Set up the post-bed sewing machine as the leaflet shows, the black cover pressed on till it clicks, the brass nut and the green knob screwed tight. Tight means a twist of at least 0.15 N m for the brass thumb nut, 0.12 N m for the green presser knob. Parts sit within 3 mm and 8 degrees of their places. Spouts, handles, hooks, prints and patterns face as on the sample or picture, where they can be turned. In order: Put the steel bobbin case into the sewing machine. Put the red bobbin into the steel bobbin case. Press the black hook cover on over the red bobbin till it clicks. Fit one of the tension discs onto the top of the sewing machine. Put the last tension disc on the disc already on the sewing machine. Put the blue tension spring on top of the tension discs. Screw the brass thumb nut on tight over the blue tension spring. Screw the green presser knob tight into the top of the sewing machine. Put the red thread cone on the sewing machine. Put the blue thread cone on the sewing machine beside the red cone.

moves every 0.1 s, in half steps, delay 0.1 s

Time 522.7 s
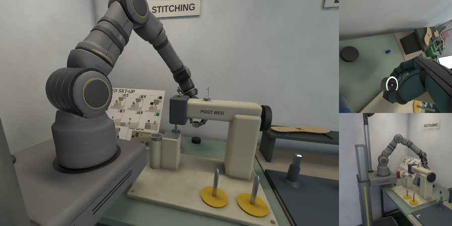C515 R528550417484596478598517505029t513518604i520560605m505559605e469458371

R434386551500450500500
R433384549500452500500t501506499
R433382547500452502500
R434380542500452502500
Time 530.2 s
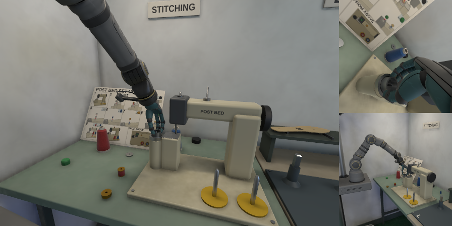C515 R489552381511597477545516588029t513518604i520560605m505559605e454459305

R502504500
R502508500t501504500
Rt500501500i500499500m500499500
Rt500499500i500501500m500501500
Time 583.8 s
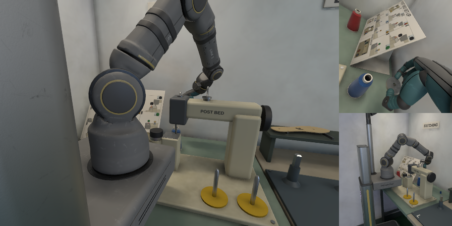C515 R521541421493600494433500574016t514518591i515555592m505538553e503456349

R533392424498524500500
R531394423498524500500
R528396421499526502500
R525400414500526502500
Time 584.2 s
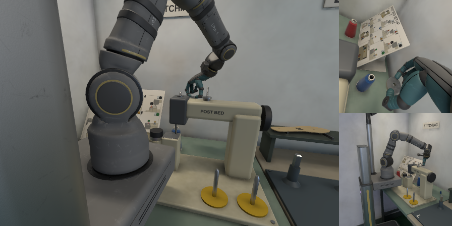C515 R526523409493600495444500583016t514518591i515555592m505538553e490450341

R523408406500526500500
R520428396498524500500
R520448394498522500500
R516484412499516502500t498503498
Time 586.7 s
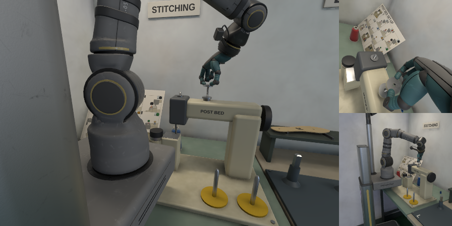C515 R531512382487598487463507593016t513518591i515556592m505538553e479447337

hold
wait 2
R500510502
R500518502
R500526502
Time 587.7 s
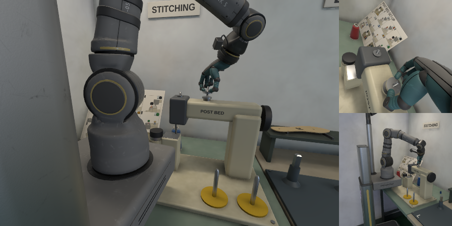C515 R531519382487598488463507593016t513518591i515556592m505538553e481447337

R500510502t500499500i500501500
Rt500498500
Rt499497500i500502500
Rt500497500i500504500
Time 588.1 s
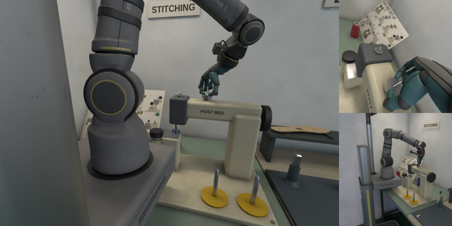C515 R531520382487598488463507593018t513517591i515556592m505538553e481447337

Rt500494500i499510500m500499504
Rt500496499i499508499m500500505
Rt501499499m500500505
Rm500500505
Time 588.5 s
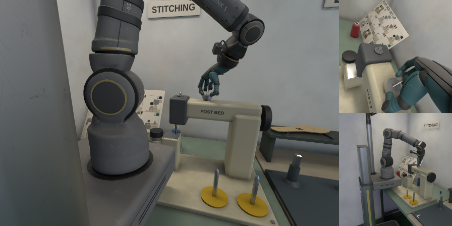C515 R531520382487598488463507593027t513512591i514565592m505537557e481447337

Rm500500504
Rm500499504
Rm500500502
hold
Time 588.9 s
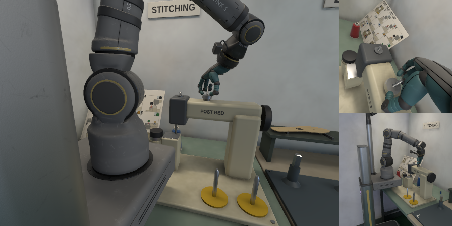C515 R531520382487598488463507593026t513513590i514566591m505537562e481447337

hold
R503486503500502500500
R508474508500504500500
R522466522500514500500
R536470539500524500500
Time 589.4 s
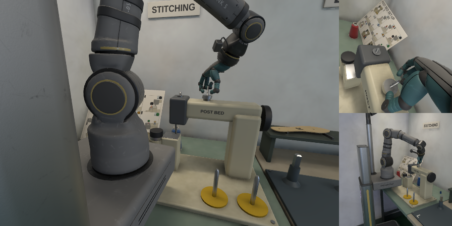C515 R532517383487598488465507593026t513513590i514566591m505537562e481447337

R550488556501534498500
R561508568501542498500
R567528572501546498500
R569540574501548498500
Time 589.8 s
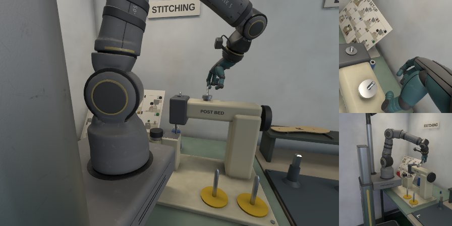C515 R541517393485599491486507599026t513513590i513566591m505537562e487449339

R569550572503548495500
R566560569502548493500
R565568565502548493500
R562576559502546493500
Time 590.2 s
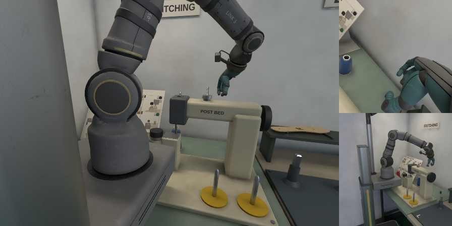C515 R553526404486599496513506599026t513513590i513566591m505537562e496452341

R553580549502546491500
R544580537502546491500
R530572522500548492500
R521560511500548492500
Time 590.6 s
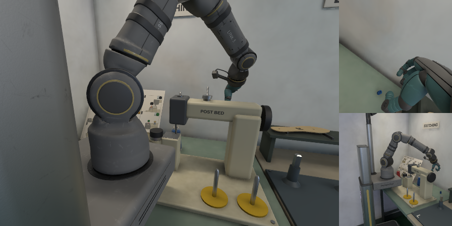C515 R561539412489599500539504592026t513513590i513566591m505537562e503455345

R511548504498548492500
R506538501499548494500
R504530499499548494500
R501526498499546496500
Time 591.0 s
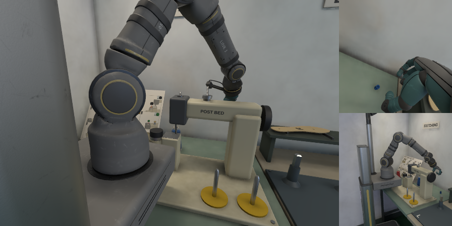C515 R562546412492600502563503577026t513513590i513566591m505537562e501455349

R501522498499546496500
R500522498499546496500
R500524498497548497500
R500528498498546499500
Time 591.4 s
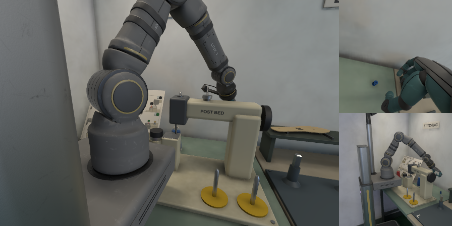C515 R562550412495600503582502558026t513513590i513566591m505537562e495455357

R500534498498542499500
R501538498500534498500
R501528498
R502516500500510498500
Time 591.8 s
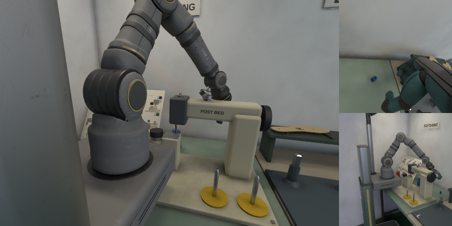C515 R562556411496600503592502540026t513513590i513566591m505537562e490458367

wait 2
R500500500
hold
Rt500500501i500501502m500500501
Rt500496507i500506508m499500510
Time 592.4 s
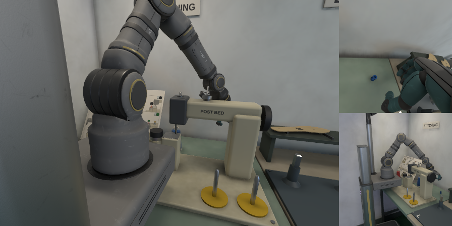C515 R562557411497600503592502538026t513513590i513566592m505537562e489458368

Rt502489512i502515513m499511529
Rt501481512i505520511m499537540
Rt500481507i504515505m501549533
Rt500487502i505506501m501538517
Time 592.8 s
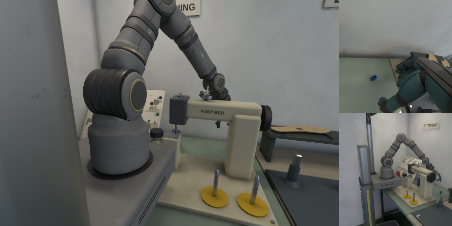C515 R562557411497600503592502538067t515496604i517587605m504564603e489458368

Rt498494500i503502499m501523502
Rt499497499m501511499
hold
hold
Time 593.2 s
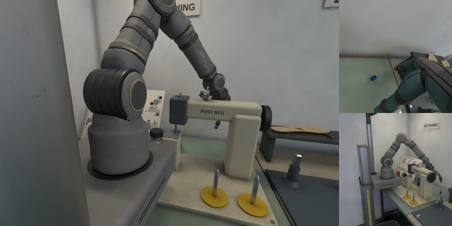C515 R562557411497600503592502538081t513489603i520586605m506588605e489458368

R503496505500502500500m500501500
R509496510500504500500t499504502i500499500m500497500
R514512517500508500500t499510502i500494500m500491500
R522536522500510498500t500515501i500491500m500488500
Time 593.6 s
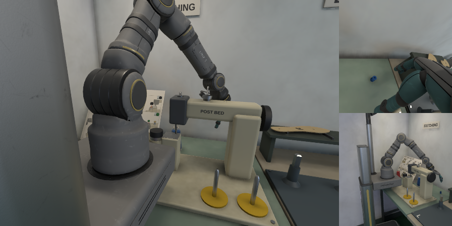C515 R563557413497600503593502537079t513493604i519583606m506586605e489459369

R527566528498514499500t500514500m500488500
R533584535497518497500t500510500i501492499m500488500
R538594536495518497500t500510500i501491500m500488500
R537592534495514495500t500513500i500490500m500488500
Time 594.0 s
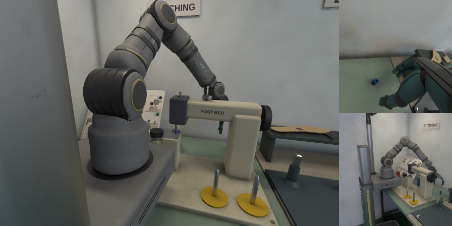C515 R568569418498600502596501528051t513508605i520572606m506571605e491471381

R531580526t500512500i500489500m500488500
R518564516499504496500t500504500i500490500m500495500
R508540506t500503500i500494500m500495500
Rt500500499i500499500m500499500
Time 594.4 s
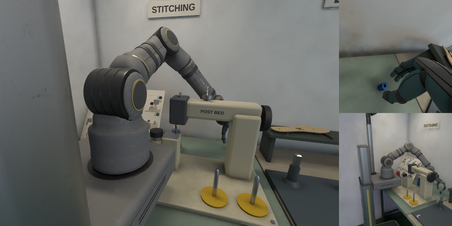C515 R572581421500600500597500524031t513517605i520560606m506561605e494482388

Rt500505499i500498499m500496499
Rt500501500i500498500m500498500
Rt500501500i500497500m500499500
Rt500505499i500496499m500498499
Rt500501500i500500499m500500501
Ri500501500m500500501
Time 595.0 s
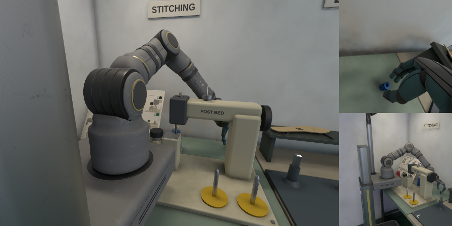C515 R572582421500600500597500524023t513522604i520557605m506558605e494482389

R501498498m500501501
hold
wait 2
R500510502
R501520504
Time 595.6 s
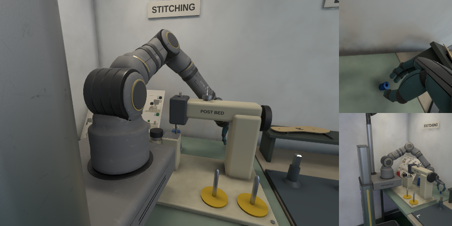C515 R573582421500600500597500524025t513521604i520559605m506559606e494482388

R501528504
R501526504
R500518502
hold
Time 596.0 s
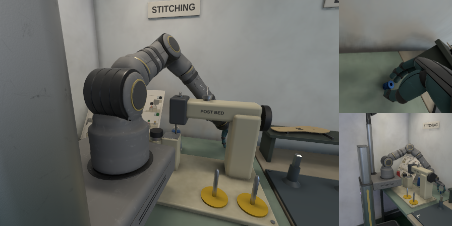C515 R573586421500600500597500524025t513521604i520559605m506559606e495486390

hold
Rt500502500i500497500m500496499
Rt500504500i500495500m500494499
Rt500504500i500495500m500494500
Rt500504500i500495500m500495500
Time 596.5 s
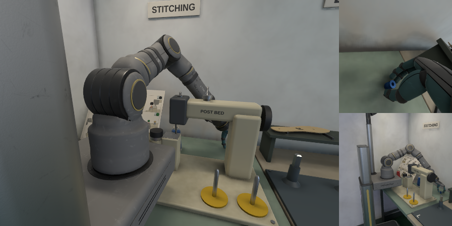C515 R573586421500600500597500524020t513523604i520555605m506555605e495486390

Rt500503500i500495500m500496500
Rt500503500i500495500m500495500
Rt500503500i500494500m500495500
Rt500499500i500494500m499500500
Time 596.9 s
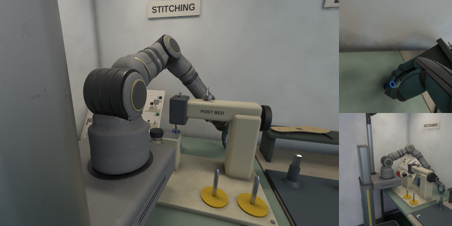C515 R573586421500600500597500524012t513526604i520550606m506550606e495486390

Ri500494500m500501500
Rt500503499i499499499m500498499
Rt501508499i499499499m500496499
Rt501507499
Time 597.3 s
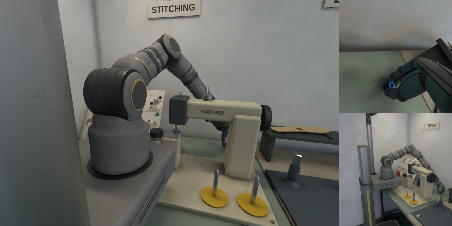C515 R573586421500600500597500524011t512525604i520546606m505549605e495486390

hold
hold
R500488500
R502474500500496500500
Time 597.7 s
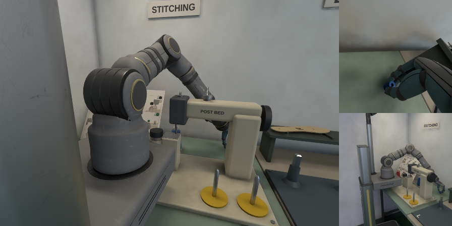C515 R573586421500600500597500524009t513526605i520547606m505549606e495486390

R502456500500492500500
R501442498500486500500
R500420498500476500500
R498398500500468500500
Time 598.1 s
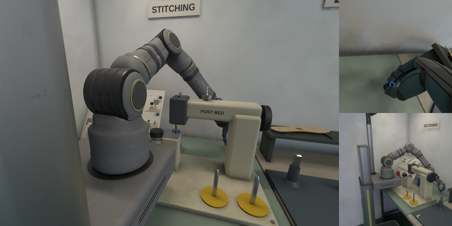C515 R573579421500600500596500529009t513526605i520547606m505549606e496478385

R495378505500466502500
R492368510500468502500
R489364513498476500500i499497499
R488364517500484500500t500506499
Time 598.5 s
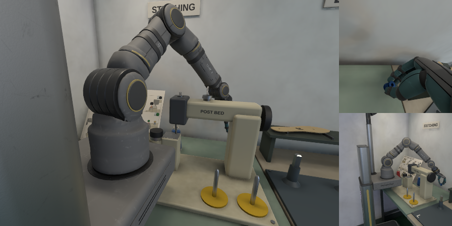C515 R572559422500600500589500546009t513526605i520547606m505549606e496465373

R484364520500490500500
R482364521t500506498
R480366519
R480366519
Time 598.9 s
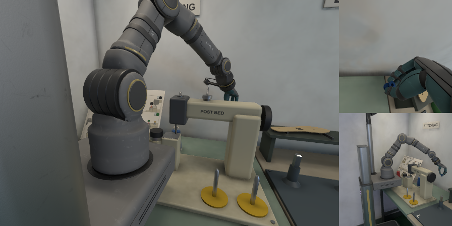C515 R569537425500600500586500552009t512526605i520547606m505549606e489458366

R480368519
R479374517
R481398515
R484428512
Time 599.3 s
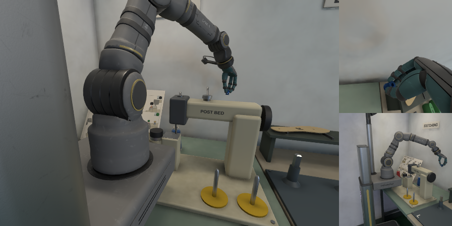C515 R565515429500600500586500552009t512526604i520547606m505549606e485454362

R490460511
hold
R499496502
hold
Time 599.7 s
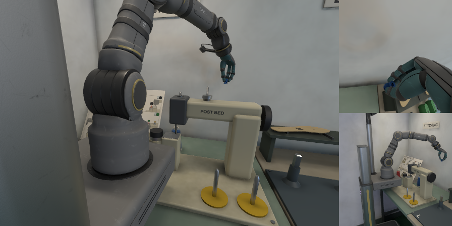C515 R564508430500600500586500552009t512526604i520547606m505549606e485454362

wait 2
Rm500496498 B499500500
B493500500
B482501500
B467501500
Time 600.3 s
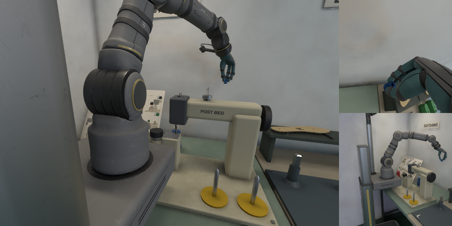C515 R563508429500600500586500552009t512526604i520547606m505548605e484454359

B454502500
B444502500
B437502500
B432502501
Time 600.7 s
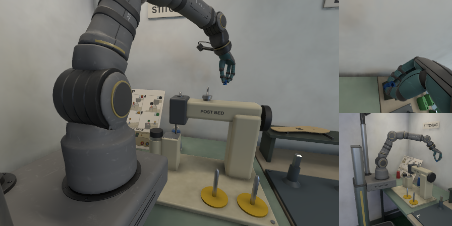C515 R556508411500600500586500552009t512526604i520547606m505548605e476454340

B431502501
B434502501
B441502500
B449502500
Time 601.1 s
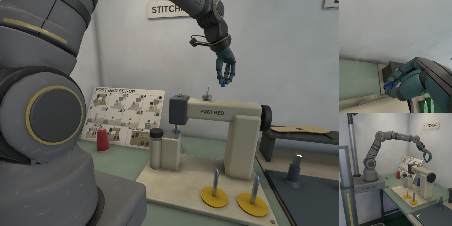C515 R546508386500600500586500552009t512526604i520547606m505548605e466454315

B460501500
B473501500
B488500500
hold
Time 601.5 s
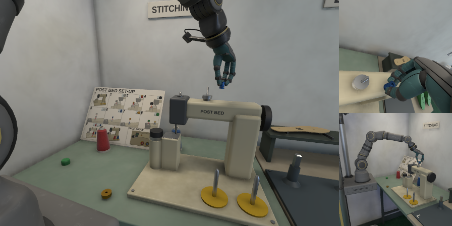C515 R540507372500600501586500552009t512526604i520547606m505548605e462454304

hold
hold
hold
hold
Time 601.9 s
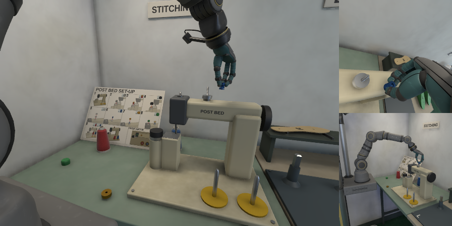C515 R541508373500600500586500552009t512526604i520547606m505548605e462454304

hold
R497486505500498500500
R492472510500494500500
R473466527500484498500
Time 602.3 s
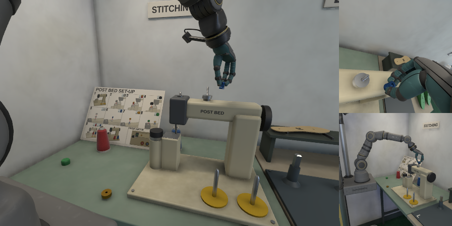C515 R540506373500600500585500553009t512526604i520547606m505548605e462454304

R456472541498474499500
R454492548498472499500
R465510541500476500500
R481516525500486500500
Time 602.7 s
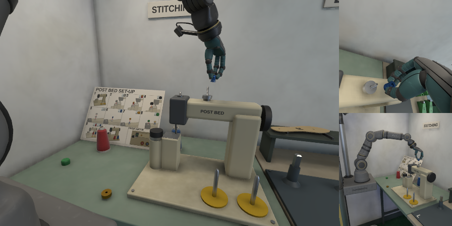C515 R534504380501600499577500564009t512526604i520547606m505548605e461454304

hold
R499504502
hold
hold
hold
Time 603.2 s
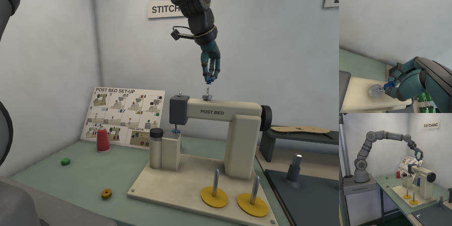C515 R532505381501600499575500566009t512526604i520547606m505548605e461454305

hold
R500502500
R500504502
R500508502
R500512502
R500514500
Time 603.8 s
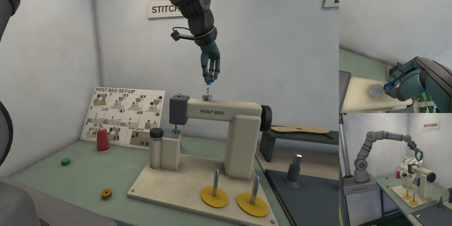C515 R532506382501600499575500566009t512526604i520547606m505548605e461454305

R500514500
hold
R502506500
R502502500
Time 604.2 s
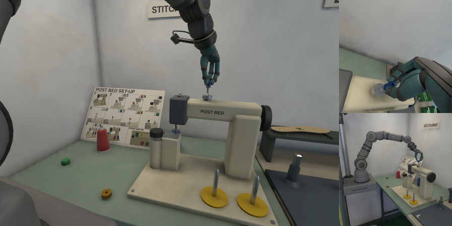C515 R532508382501600499575500566009t512526604i520547606m505548605e461454305

hold
hold
R500508500
R500516500
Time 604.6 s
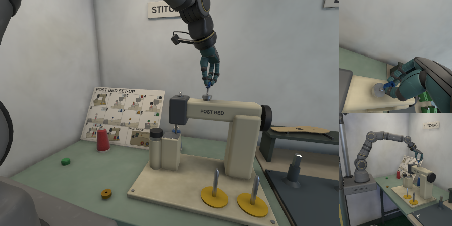C515 R532508382501600499575500566009t512526604i520547606m505548605e461454305

R500524500
R502524500
R502524500
R502524500t501504499i500499499m500497499
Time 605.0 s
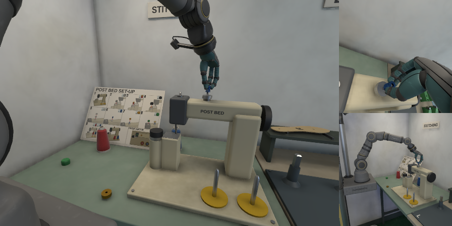C515 R532512381501600499575500566009t512526604i520547606m505548605e461454305

Rt500501500i500499500m500499500
Rt500499500i500501500m500501500
R500502500i500501500m500502500
Rt500498500i500502500m500502500
Rt500498500i500503500m500503500
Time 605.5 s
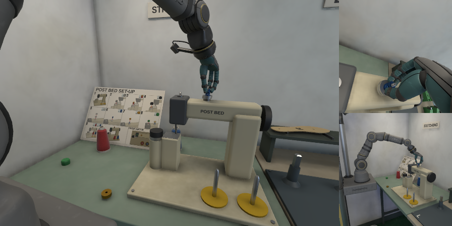C515 R532514381501600499575500566012t513524604i520548606m506550605e462455306

Rt500494500i500508500m500507500
Rt500496500i500508500
Rt500499500
hold
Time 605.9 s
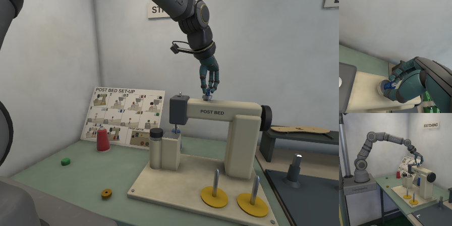C515 R532515381501600499575500566023t512520605i520555606m506556605e462455306

hold
hold
R500486502
R495472503500502500500
R479452507500506498500
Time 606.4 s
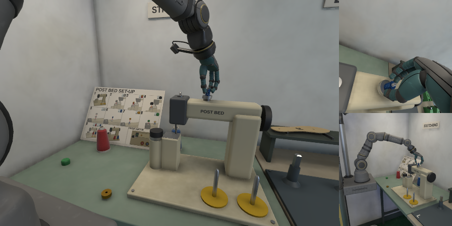C515 R532514382501600499575500566023t513521605i520557606m506557605e461454306

R458444512498512499500t500498500i500502500m500502500
R426448516495524497500t500492500i500508500m500508500
R400466513493534497500
R385492501493542496500
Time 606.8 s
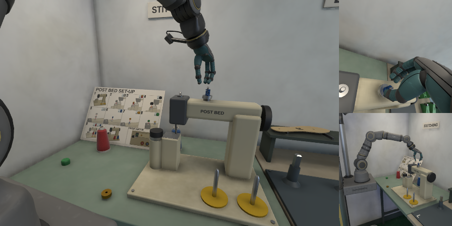C515 R524505383502600498580500560031t512518605i520561606m506561605e456453304

R383516483493544496500
R384536464493542496500
R389548450493540497500
R391556440494534499500
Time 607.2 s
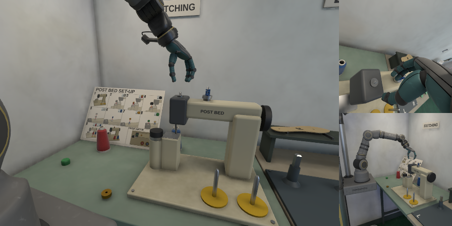C515 R505508380503600493592499539039t512514605i520565606m506565605e448450298

R394558435494528499500
R395558430494522499500
R399558429496520499500
R401564429496516501500
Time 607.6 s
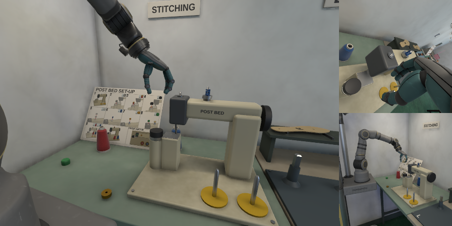C515 R487517369503599490597499523039t512514605i520565606m506565605e448448290

R406570432496514501500
R411582435496510501500
R418590441496508501500
R428602447496508501500
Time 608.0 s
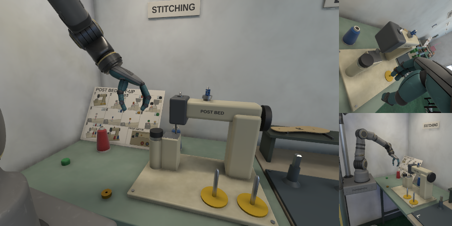C515 R471529358503599488599499516039t512514605i520565606m506565605e448448287

R437610453
R450620461499504502500
R460626468499504502500
R469630474e426536571
